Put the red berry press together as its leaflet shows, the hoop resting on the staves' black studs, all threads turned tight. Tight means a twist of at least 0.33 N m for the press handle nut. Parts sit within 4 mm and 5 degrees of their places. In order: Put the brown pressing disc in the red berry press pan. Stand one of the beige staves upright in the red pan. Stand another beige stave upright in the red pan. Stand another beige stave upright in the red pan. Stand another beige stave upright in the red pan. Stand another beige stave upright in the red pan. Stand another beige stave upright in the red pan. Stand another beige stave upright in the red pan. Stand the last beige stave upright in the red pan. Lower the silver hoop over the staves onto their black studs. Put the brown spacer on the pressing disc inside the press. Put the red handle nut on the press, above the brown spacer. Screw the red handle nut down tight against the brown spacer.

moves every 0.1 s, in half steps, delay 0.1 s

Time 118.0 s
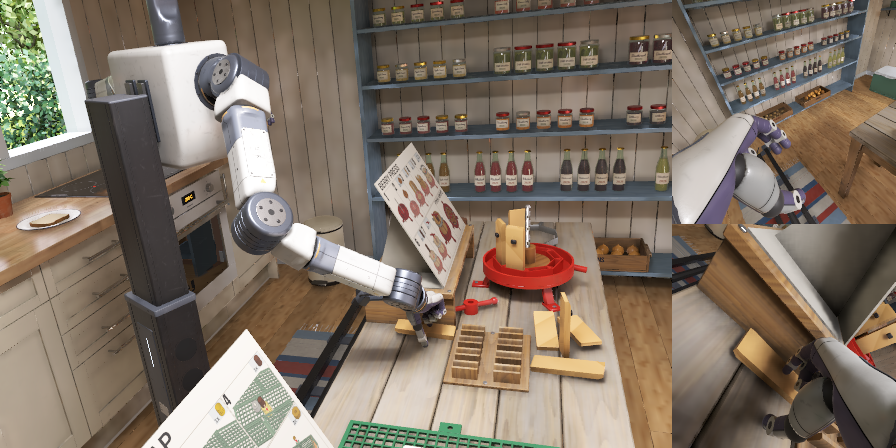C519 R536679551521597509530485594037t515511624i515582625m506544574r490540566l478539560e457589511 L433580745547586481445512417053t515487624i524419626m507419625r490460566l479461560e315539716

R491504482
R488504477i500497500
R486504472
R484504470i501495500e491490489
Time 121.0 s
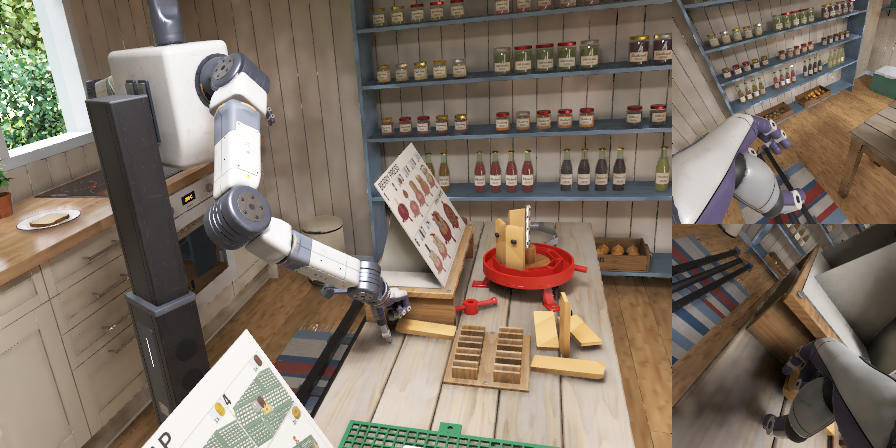C519 R517680559519598503531491595037t515511624i515582625m506544574r490540566l478539560e447582504 L433580745547586481445512417053t515487624i524419626m507419625r490460566l479461560e315539716

hold
R504500499
hold
R505500497
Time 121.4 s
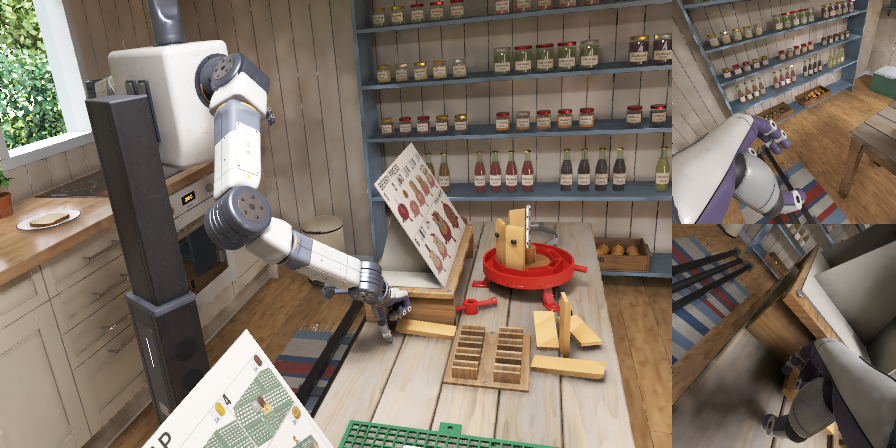C519 R517680559519598503531491595037t515511624i516582625m506544574r490540566l478539560e448582504 L433580745547586481445512417053t515487624i524419626m507419625r490460566l479461560e315539716

Ri499501500
R500500500500500500500
hold
Ri498500500
hold
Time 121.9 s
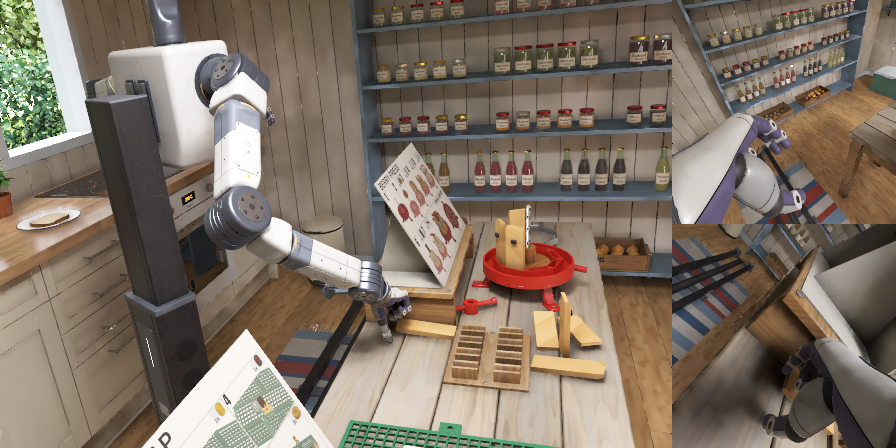C519 R517680558519598503530491595037t515511624i516582625m506544574r490540566l478539560e448582504 L433580745547586481445512417053t515487624i524419626m507419625r490460566l479461560e315539716

hold
hold
R504502499
R507502498
R506500494501498498500
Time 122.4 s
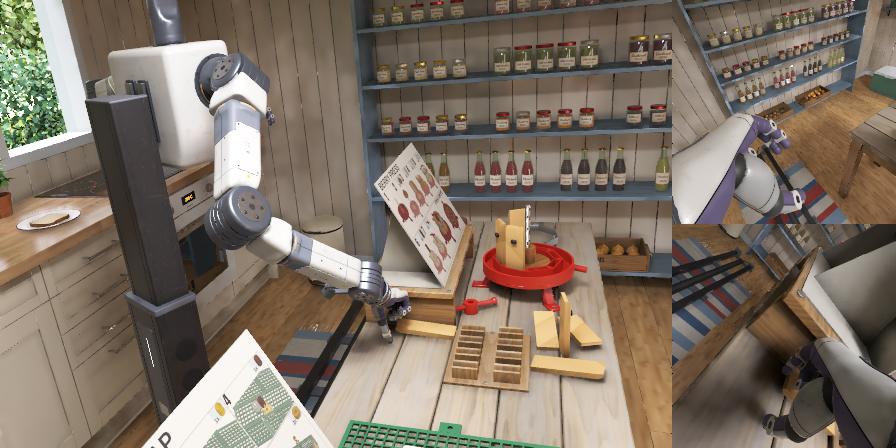C519 R517680559519598503530491595037t515511624i515582626m506544574r490540566l478539560e448582504 L433580745547586481445512417053t515487624i524419626m507419625r490460566l479461560e315539716

R504500489501496498500
R500500481500492500500i498501499
R499502477500488500500
R499502470498484499500
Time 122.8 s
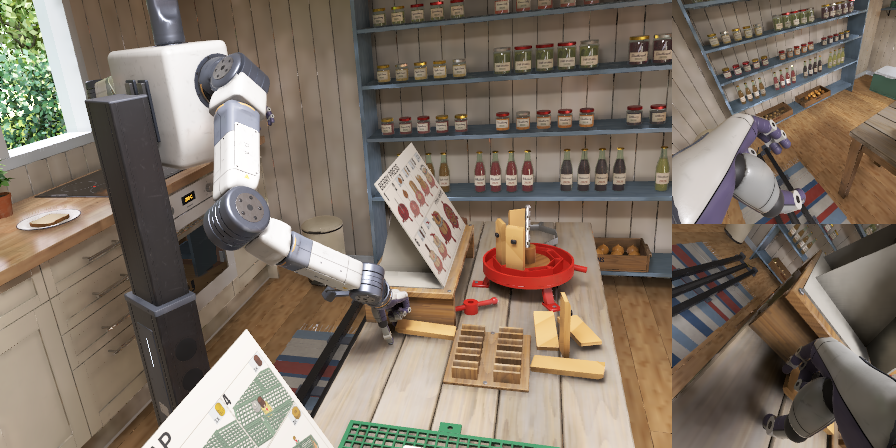C519 R517680556519598504525491596038t515511624i515584625m506544574r490540566l478539560e447583505 L433580746547586481445512417053t515487624i524419626m507419625r490460566l479461560e315539716

R500500468500482500500i498498500
R500500466500482500500
R501500469501482498500i498497500
R505500472501486498500i498497500
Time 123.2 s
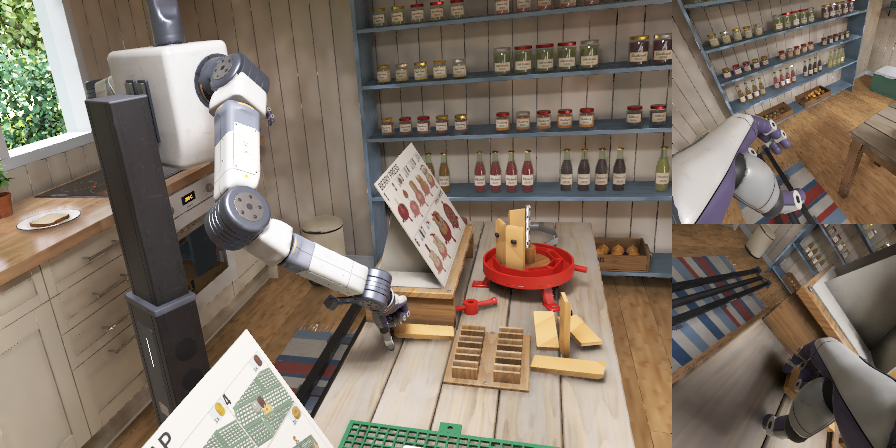C519 R515680550518598507512491599038t515511624i515584625m506544574r490540566l478539560e448583504 L433580745547586481445512417053t515487624i524419626m507419625r490460566l479461560e315539716

R505500477500488500500i498497500
R507500485500492500500i498497500
R507500490i498497500
R506500494498500499500i498497500
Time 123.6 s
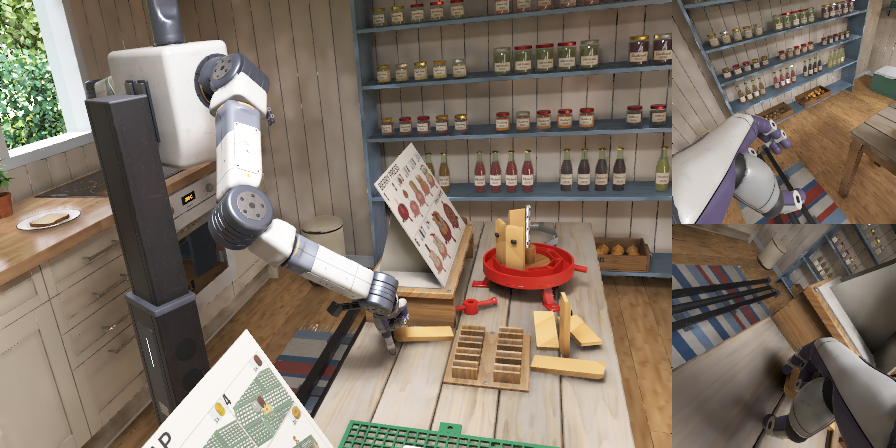C519 R515680547517598509503491600037t515511624i515583625m506544574r490540566l478539560e449582504 L433580745547586481445512417053t515487624i524419626m507419625r490460566l479461560e315539716

hold
hold
hold
R498494499
R489488501
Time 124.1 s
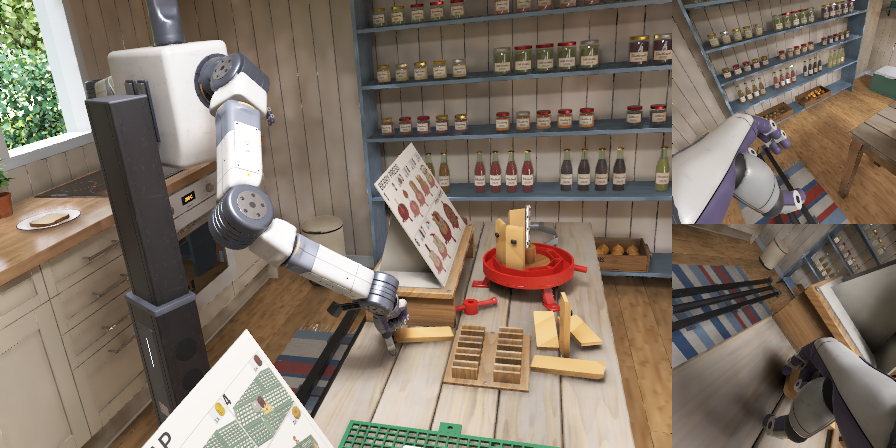C519 R515680546517598508503491600037t515511624i515582626m506544574r490540566l478539560e449582504 L433580745547586481445512417053t515487624i524419626m507419625r490460566l479461560e315539716

R490476505499500496500
R496466511496498492500i500501500
R503464522492498485500i501502500e492472479
R509468530490496480500
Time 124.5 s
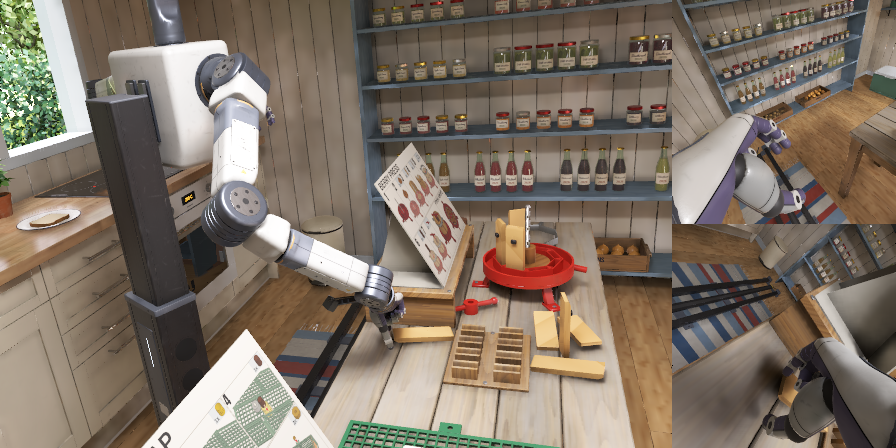C519 R514675547520598507502493600036t515511624i513580625m506544574r490540566l478539560e446579501 L433580745547586481445512417053t515487624i524419626m507419625r490460566l479461560e315539716

R509474530491494481500i501501500
R509480524493494483500
R506488514
R503496505499500496500
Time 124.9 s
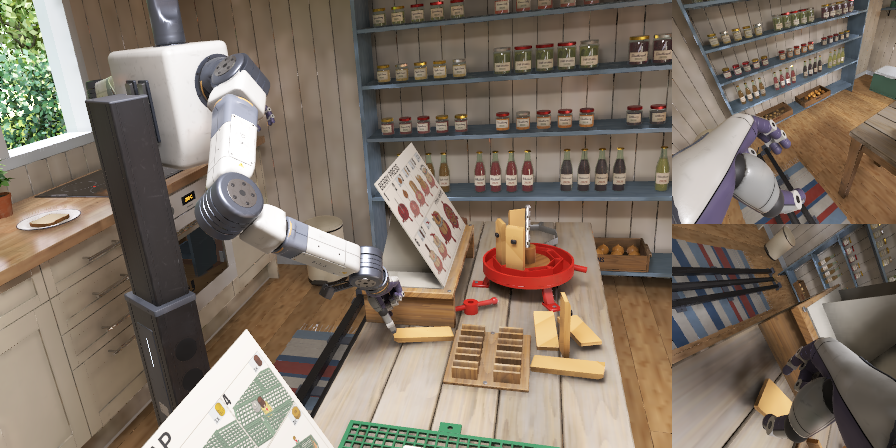C519 R516669552533594501498499600037t515511624i515582625m506544574r490540566l478539560e446574498 L433580745547586481445512417053t515487624i524419626m507419625r490460566l479461560e315539716

hold
hold
R504520499
R508540501500502500500
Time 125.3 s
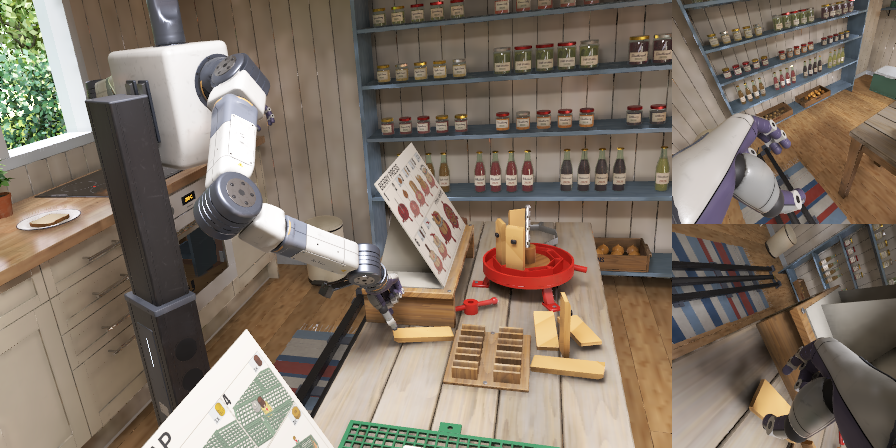C519 R517669553535594501498499600037t515511624i515582625m506544574r490540566l478539560e445574498 L433580745547586481445512417053t515487624i524419626m507419625r490460566l479461560e315539716

R510548501
R511546499499502502500t500505500i500495500
R509536499
R506522500t500505500i500495500
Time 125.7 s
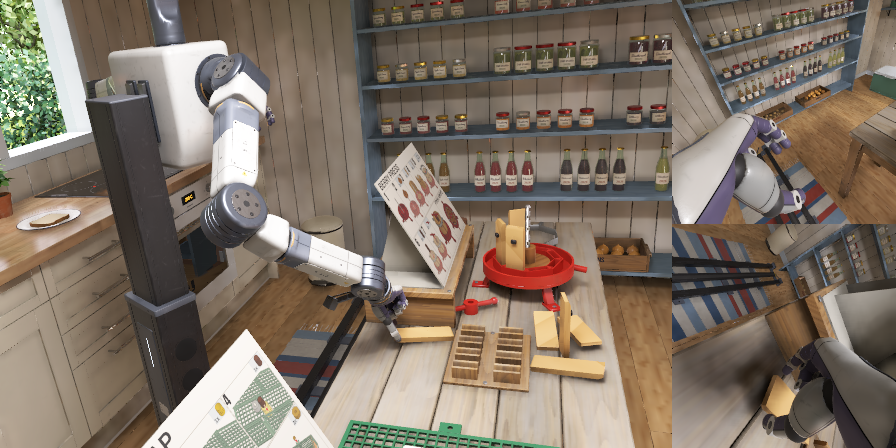C519 R519678553535594501499499600036t515512624i515581625m506544574r490540566l478539560e447581503 L433580745547586481445512417053t515487624i524419626m507419625r490460566l479461560e315539716

R502510501t500504500i500495500
R500504500t500504500i500495500
Rt500504500i500498500
R501502498t501502500i501496500
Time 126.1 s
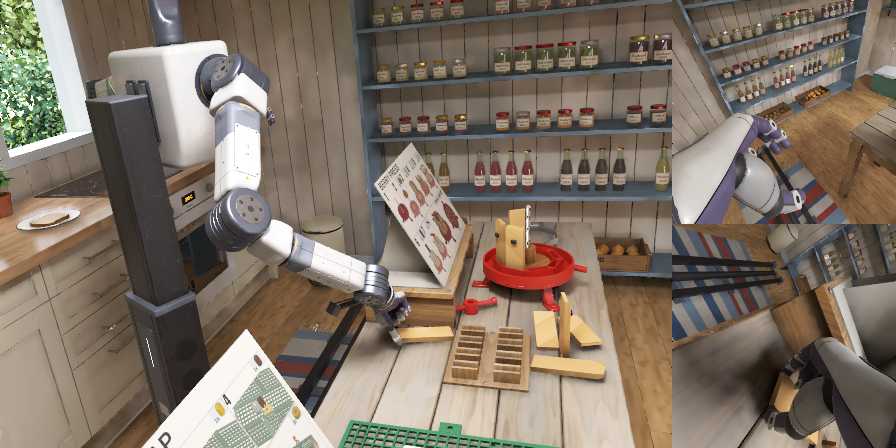C519 R519681553534594500500500600028t515517624i515576626m506544574r490540566l478539560e447584505 L433580745547586481445512417053t515487624i524419626m507419625r490460566l479461560e315539716

Rt501504499i501494499m500500497r500500497l500501498
R500502500t501505499i501493499l501500497
Rm500500497r500500497l501500497
Rm500500497r500500497l500500498
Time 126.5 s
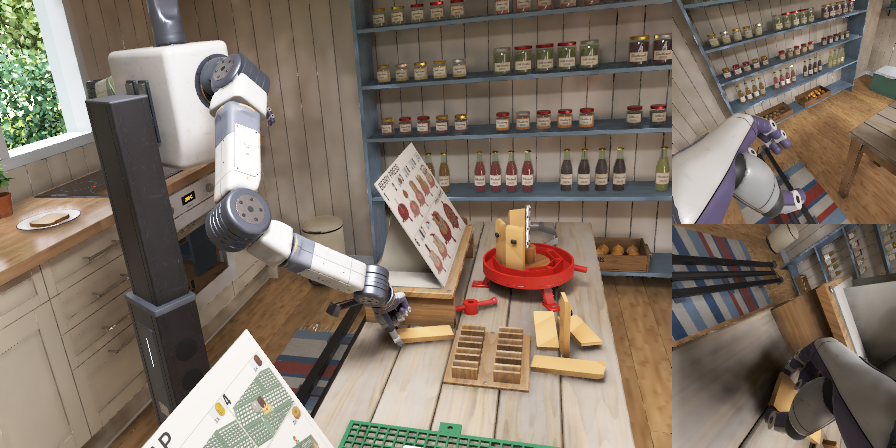C519 R519681553534594500500500600027t515517624i515574625m506544572r490540564l479540558e447584505 L433580745547586481445512417053t515487624i524419626m507419625r490460566l479461560e315539716

Rm500500497l500501498
Rm500500497r500501498
R500498500
R503492499
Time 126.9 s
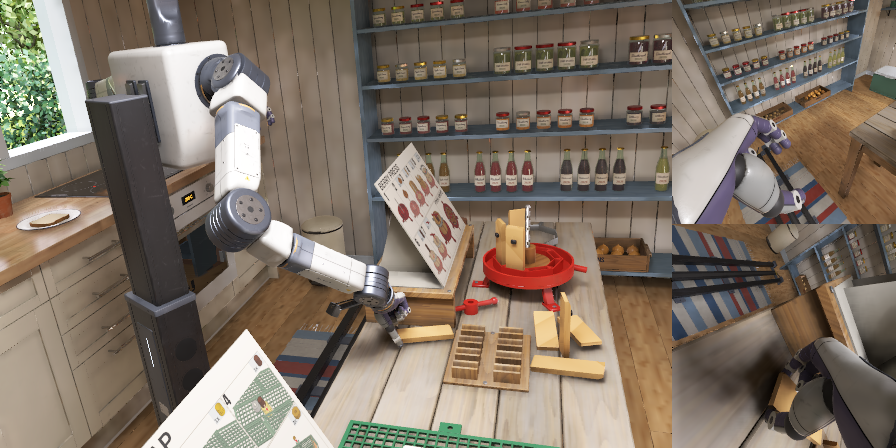C519 R519681553534594500500500600027t515517624i515574625m506544568r490541561l479540555e447584505 L433580745547586481445512417053t515487624i524419626m507419625r490460566l479461560e315539716

R506484500499500502500
R513468500499500504500
R517452499501500504500e526462472
R523436499500500506500
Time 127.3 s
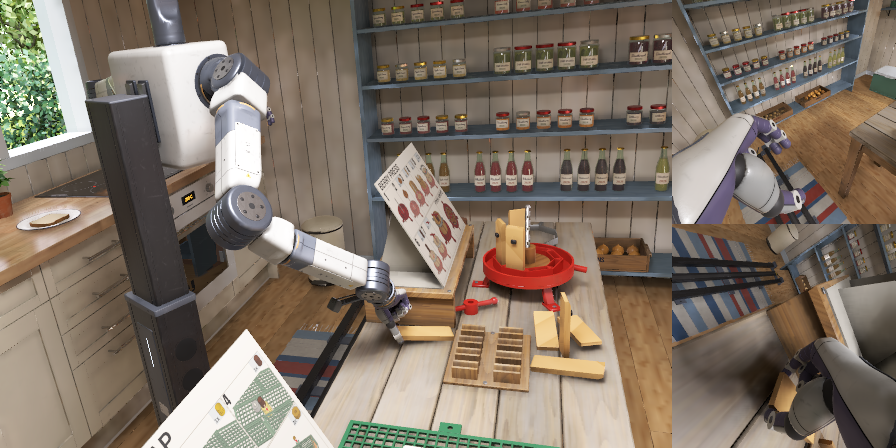C519 R520678553533594500500500600027t516517624i516574625m506544567r490541560l479540555e449581503 L433580745547586481445512417053t515487624i524419626m507419625r490460566l479461560e315539716

R529422501501502511500
R531410501501502511500
R527402502501502511500e522446471
R520398502501502509500e495470484
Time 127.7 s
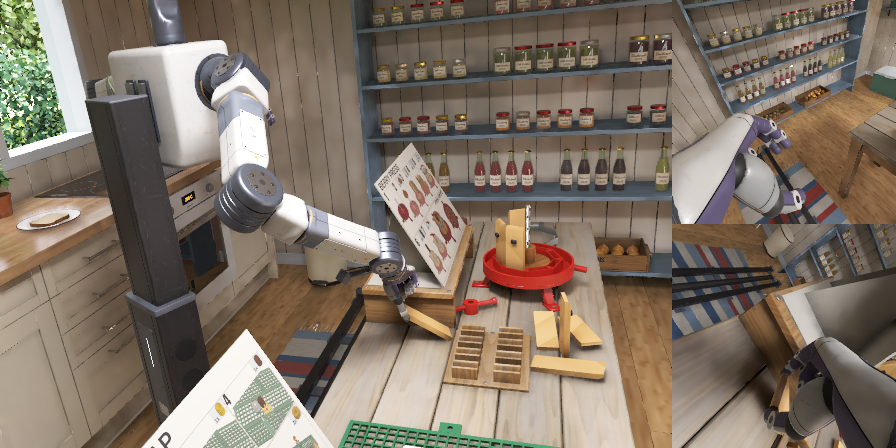C519 R525662553527596500500500600027t516517624i515574625m506544567r490541560l479540555e456570496 L433580745547586481445512417053t515487624i524419626m507419625r490460566l479461560e315539716

R516394501500504506500e474496496
R518394502499506504500e467514504
R525396502499506502500e477528514
R538406506499504502500e497542524
